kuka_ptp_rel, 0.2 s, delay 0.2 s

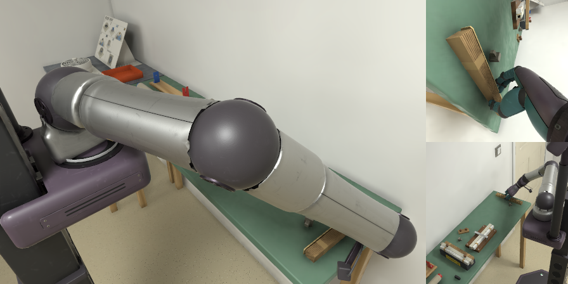R joints 76 85 39 63 11 56 -172, 507 -361 21, 64 -4 -77, 6 100 0, 23, tips 16 29 123, 23 67 125, 6 68 124, -10 40 61, -21 40 55. Torso joints 832. Base. Camera -29 -531 594, 50 66 -56, 77 -63 -5

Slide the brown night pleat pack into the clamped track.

PTP_REL {A1 1.29, A2 0.36, A3 2.76, A4 0.52, A5 -3.43, A6 -0.07, A7 2.27}
GRIP(8.7)
SET_thumb({thumb_x -1.2, thumb_y -7.8, thumb_z 3.6})
SET_index({index_x 0.5, index_y 4.1, index_z 1.6})
SET_middle({middle_x 0.4, middle_y 3.5, middle_z 1.6})
SET_ring({ring_x 0.1, ring_y 0.5, ring_z -1.3})
